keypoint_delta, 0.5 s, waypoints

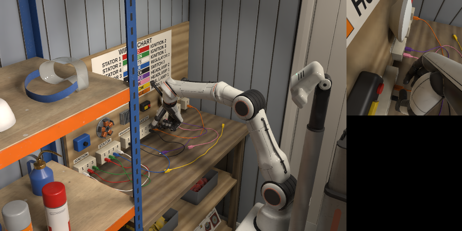R -71 956 1760, -53 85 -4, 60 40 69, 6, tips 25 47 154, 26 86 156, 9 62 104, -14 57 93, -30 55 84. Base. Camera 1011, 0 45 89, 100 -1 0

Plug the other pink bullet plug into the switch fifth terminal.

R598477474538517472513506477t499501500i500500501m500501501r499500501l500501500 B500500500
